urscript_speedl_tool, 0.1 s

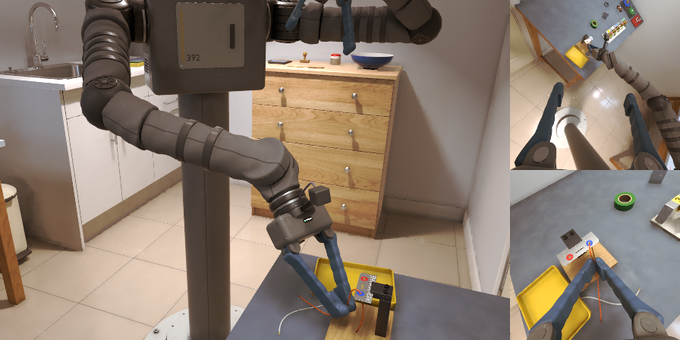R 139 419 525, 44 70 -56, -78 1 -62, 0. L 139 44 917, -17 78 -61, -91 -36 -20, 124. Camera 459, 1 35 94, 100 -1 0

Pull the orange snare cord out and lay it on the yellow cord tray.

speedl(in_tool([-0.015, 0.004, -0.045, 0.00, 0.00, 0.00]), a=5) # right
rq_move(255) # right
speedl(in_tool([0.000, 0.000, 0.000, 0.00, 0.00, 0.00]), a=5) # left
rq_move(0) # left
